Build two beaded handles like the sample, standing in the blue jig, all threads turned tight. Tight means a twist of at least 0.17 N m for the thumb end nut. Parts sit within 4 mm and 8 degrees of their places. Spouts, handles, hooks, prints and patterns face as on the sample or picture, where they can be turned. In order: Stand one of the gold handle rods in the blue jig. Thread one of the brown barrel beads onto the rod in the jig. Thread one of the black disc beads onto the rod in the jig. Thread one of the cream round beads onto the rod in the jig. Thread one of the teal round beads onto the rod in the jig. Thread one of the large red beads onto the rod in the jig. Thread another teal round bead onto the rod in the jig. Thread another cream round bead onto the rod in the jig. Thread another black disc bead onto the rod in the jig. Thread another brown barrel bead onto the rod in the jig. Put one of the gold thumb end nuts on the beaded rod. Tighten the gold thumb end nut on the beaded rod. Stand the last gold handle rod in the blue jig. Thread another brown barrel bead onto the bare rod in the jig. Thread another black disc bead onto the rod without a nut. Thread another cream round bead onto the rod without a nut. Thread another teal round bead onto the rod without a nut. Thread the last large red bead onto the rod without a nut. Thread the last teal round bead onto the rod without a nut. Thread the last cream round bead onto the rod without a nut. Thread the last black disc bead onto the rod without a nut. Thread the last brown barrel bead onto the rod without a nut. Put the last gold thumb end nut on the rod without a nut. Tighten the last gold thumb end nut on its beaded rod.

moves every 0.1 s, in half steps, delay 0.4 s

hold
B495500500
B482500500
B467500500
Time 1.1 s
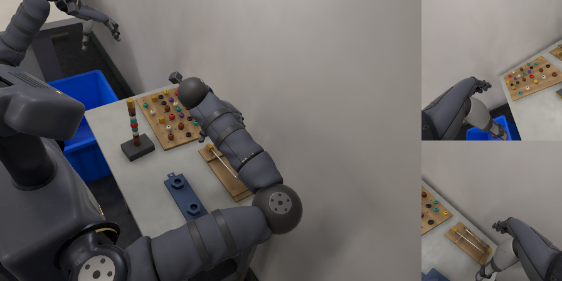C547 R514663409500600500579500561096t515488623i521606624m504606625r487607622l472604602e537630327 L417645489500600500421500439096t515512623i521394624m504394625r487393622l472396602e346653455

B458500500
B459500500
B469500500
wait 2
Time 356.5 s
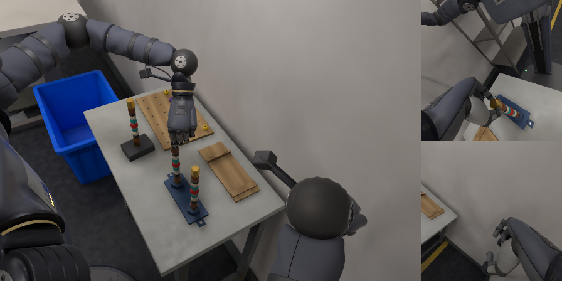C547 R552627316500600500579500561021t516522606i517573607m506544574r490540566l478539559e505607230 L484668401499600499501501600009t523471624i515438626m507455563r490457556l478458551e414613449

L494466501500494500500t496517500i500481500m500500506r500501505l500501503
L486452502500482500500t497512500m499500506r500501503l501502505
L476448503500470500500t498506500m499500506r500500502l501501504e450466518
L469456505500464500500t498502500r500500502e442466520
L468466504500462500500r500500502e437476519
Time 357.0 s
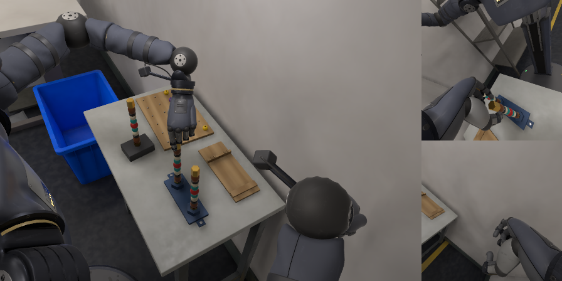C547 R552627316500600500579500561021t516522606i517573607m506544574r490540566l478539559e505607230 L483665401499600499500501600031t518485624i515421626m507456568r490459559l478460554e413611449

L470474504500460500500r500500502l500500502e437480516
L470474504500460500500r500500502e440476511
L470474504499462502500r500500502e440474509
L470474504498462499500r500500502
L470476504500462500500
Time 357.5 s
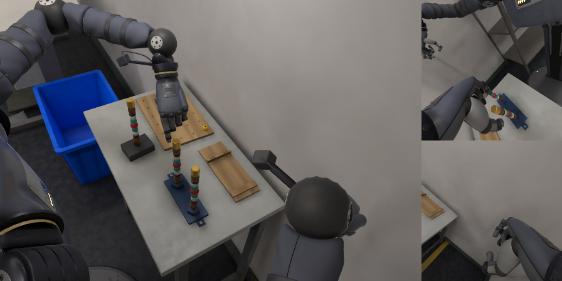C547 R552627316500600500579500561021t516522606i517573607m506544574r490540566l478539559e505607230 L477654402499600499471501596040t515491624i515416626m506456574r490459563l479461558e402605453

L470476504500466500500
L479480502500474500500
L487488501500482500500r500501501
L494494501
hold
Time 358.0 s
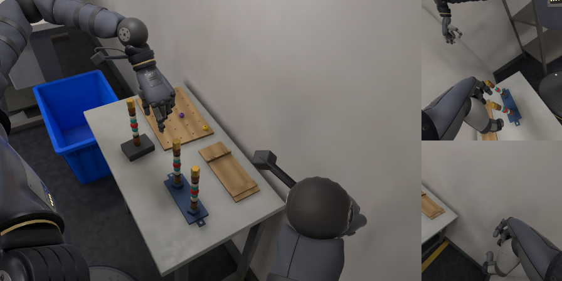C547 R552627316500600500579500561021t516522606i517573607m506544574r490540566l478539559e505607230 L468647403500600499437501578040t515491624i515416626m506456574r490459565l478461560e383598455

L500500500500500500500
hold
hold
hold
hold
hold
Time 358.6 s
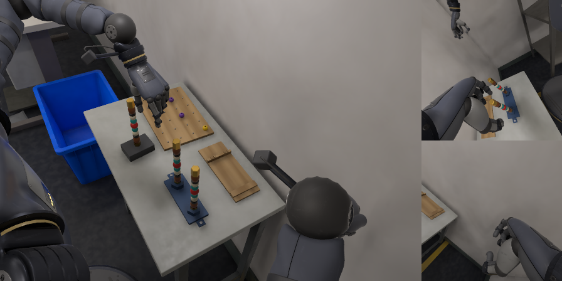C547 R552627316500600500579500561021t516522606i517573607m506544574r490540566l478539559e505607230 L466645403500600499431501572040t515491624i515416626m506456574r490460566l479461560e379597455

L500502503
hold
hold
hold
hold
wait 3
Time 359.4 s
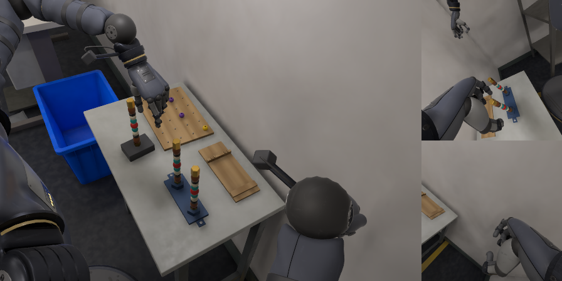C547 R552627316500600500579500561021t516522606i517573607m506544574r490540566l478539559e505607230 L467646404500600499431501572040t515491624i515416626m506456574r490460566l479461560e379597455

hold
hold
hold
hold
hold
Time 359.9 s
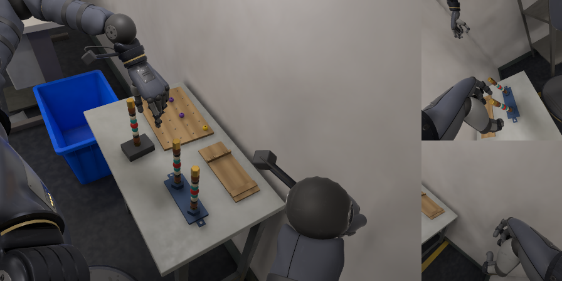C547 R552627316500600500579500561021t516522606i517573607m506544574r490540566l478539559e505607230 L467646404500600499431501572040t515491624i515416626m506456574r490460566l479461560e379597455

done
